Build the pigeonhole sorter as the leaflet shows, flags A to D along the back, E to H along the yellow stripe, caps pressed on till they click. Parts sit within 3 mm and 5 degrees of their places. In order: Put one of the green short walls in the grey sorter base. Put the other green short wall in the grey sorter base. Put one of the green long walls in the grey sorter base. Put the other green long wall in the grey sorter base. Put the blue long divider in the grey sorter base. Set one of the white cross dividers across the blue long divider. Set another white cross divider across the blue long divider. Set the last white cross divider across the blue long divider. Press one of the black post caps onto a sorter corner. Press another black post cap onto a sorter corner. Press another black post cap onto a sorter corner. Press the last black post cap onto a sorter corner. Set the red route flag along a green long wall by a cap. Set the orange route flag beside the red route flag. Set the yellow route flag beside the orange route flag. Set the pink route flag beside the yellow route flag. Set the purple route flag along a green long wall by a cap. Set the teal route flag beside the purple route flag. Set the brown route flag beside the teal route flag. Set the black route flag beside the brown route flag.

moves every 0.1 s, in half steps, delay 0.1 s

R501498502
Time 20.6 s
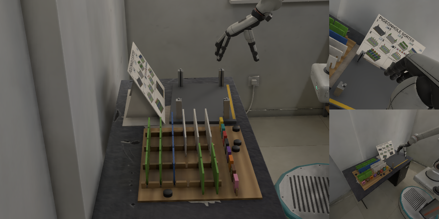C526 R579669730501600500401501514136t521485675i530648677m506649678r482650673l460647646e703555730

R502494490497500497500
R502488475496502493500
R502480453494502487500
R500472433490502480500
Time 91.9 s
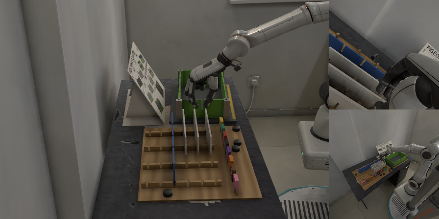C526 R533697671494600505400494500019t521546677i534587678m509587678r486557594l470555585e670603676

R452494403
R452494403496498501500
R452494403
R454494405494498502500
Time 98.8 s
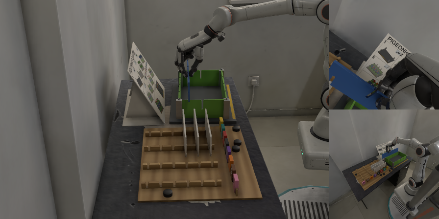C526 R526680720492599507400492504000t521555676i534576678m509577678r485561579l469559572e660605681

R559504576
R550512563
R533518543502502499500
R520522523
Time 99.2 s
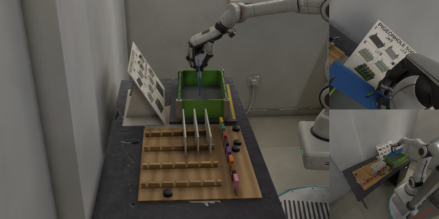C526 R537681734491599508401491504000t521555676i534576678m509577678r485561579l469559572e663604681

R508514509
hold
hold
R502498499
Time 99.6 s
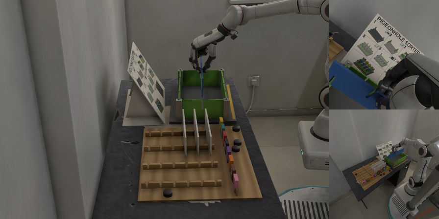C526 R539684737492599508401491505000t521555676i534576678m509577678r485561579l469559572e663604682

hold
hold
R502498499
R502500496
hold
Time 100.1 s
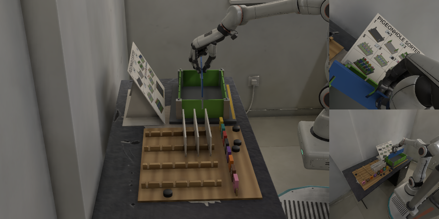C526 R539684737492599508400492505000t521555676i534576678m509577678r485561579l469559572e663604682

hold
hold
R501512502
R501530502500498500500
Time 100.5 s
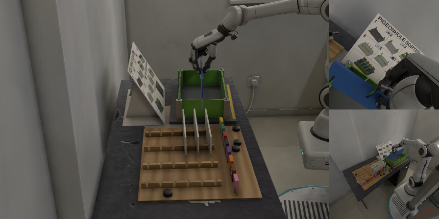C526 R539684737492599508400492505000t521555676i534576678m509577678r485561579l469559572e663604682

R503546500
R503550500
R503546500
R500534500
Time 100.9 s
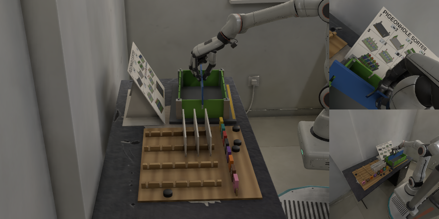C526 R539696737492599508400492504000t521555676i534576678m509577678r485561579l469559572e661605683

R502516499
hold
R503496500
hold
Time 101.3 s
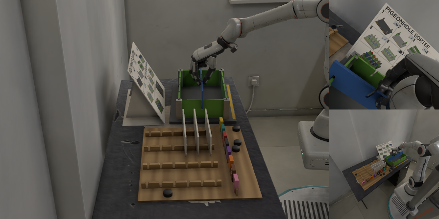C526 R539698737492599508400492504000t521555676i534576678m509577678r485561579l469559572e660605684

R500500500
R502508499
R503516500503500500500
R503526500
R502530499
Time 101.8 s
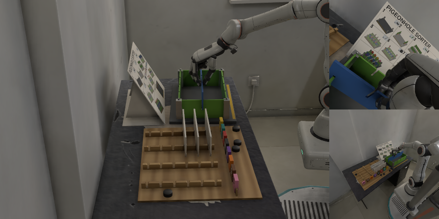C526 R539701737492599509400492504000t521555676i534576678m509577678r485561579l469559572e660605684

R502536499
R501534502
R501528502
R503520500
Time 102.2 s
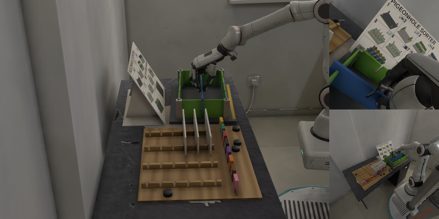C526 R539708737492599509400492504000t521555676i534576678m509577678r485561579l469559572e658605686

R503510500
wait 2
R502498499500500500500t502518494i498491497m499489495
R502496499t501506498i499497499m499496498
Rt500499500i500501500m500501500
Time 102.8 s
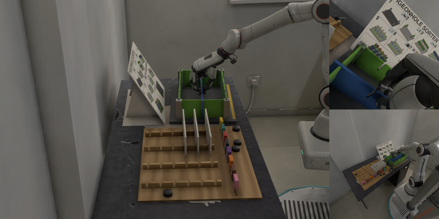C526 R539711737492599509400492504000t521555676i534576678m509577678r485561579l469559572e657606686

R500494500t500499500i500501500m500501500
R500478500t500499500i500502500m500502500
R500460494t500499500i500502500m500502500
R495450470t500495500i500507500m500506500r500499502l500499502
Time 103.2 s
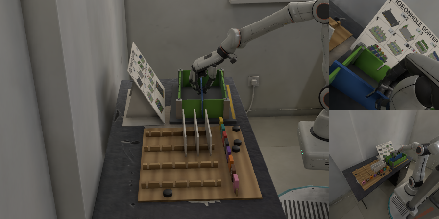C526 R539709737492599509400492504005t521553676i534578678m509579678r485561579l469559572e657605686

R487452440497498500500t500493500i500508500m500507500l500500504
R479466412t500495500i500506500r500497508l501497507
R475480396497498500500r500498505l501499504
R474490392497496500500t501500500r501496506l501498506
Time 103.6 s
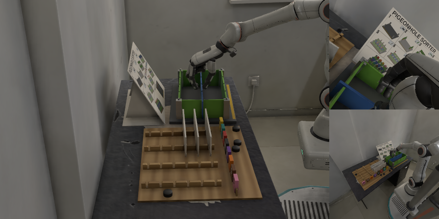C526 R536700726492599508400492504019t521546676i534586678m509586678r486559583l469558577e662604681

R474492392497496500500r500498505l501498504
R473494391l501498504
R473492391494498500500r500500503l501500502
R473490391494496500500r500501502l500500502
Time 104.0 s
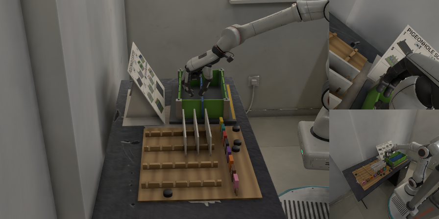C526 R530698699493600507400493502019t521546676i534587678m509587678r486556591l470555583e663604678

R474492389494496500500r500501502
R473492391r500501502
R474492389496498501500l501500500
R474492389494496500500
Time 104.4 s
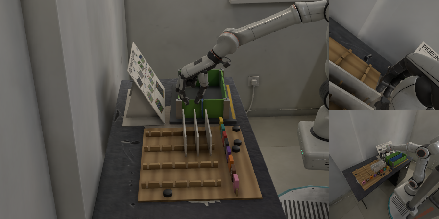C526 R525697678494600504400494501019t521546676i534587678m509587678r486557593l469555585e661604676

R476494394494496500500
R475502399
R480508414496498501500
R487516442
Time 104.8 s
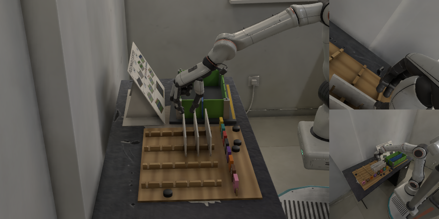C526 R519697653494600502400494499019t521546676i534587678m509587678r486557594l470555585e652606672

R494520468496498501500
R498514489
hold
hold
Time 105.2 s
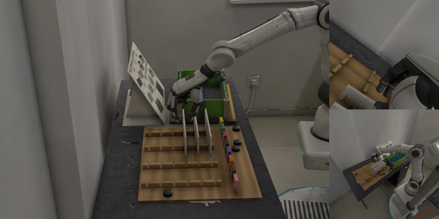C526 R517700646494600501400494498019t521546676i534587678m509587678r486557594l470555585e650607671

hold
hold
R503498503
hold
R501498504
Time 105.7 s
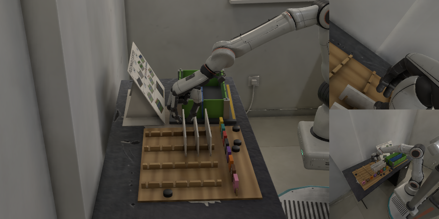C526 R517700646494600500400494498019t521546676i534587678m509587678r486557594l470555585e650606671

hold
hold
hold
R504512499
R504528499
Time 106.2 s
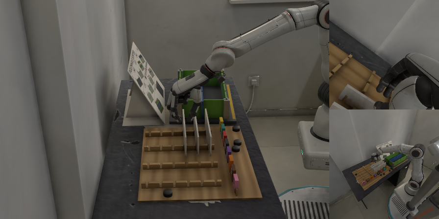C526 R517700647494600500400494498019t521546676i534587678m509587678r486557594l470555585e650607671

R504542499
R503542500t500502500i500497500m500496500
R503538500t500504500i500494500m500494500
R501526502t500504500m500494500
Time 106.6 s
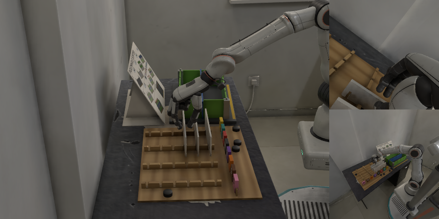C526 R517708646494600500400494498018t522547676i534586678m509586678r486557594l470555585e648607671

R501510502t500504500i500494499m500494499
Rt500504500i500494500m500494500
Rt500504500i500495500m500495500
R501496502t500499500i500495500m499500500
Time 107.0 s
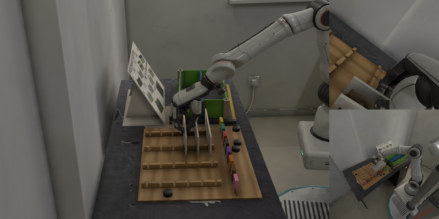C526 R517712646494600500400494498005t522552677i534578678m509578678r486557594l470555585e647608671

R501486502t500506498i499498499m499497498r500500499
R501474502t501517494i498494497m499493496r500501496l500501497
R501460502t502526490i497490495m499488494r500500496l501500496
R501452502t503526490i497489495m499487494r500500496l501501496
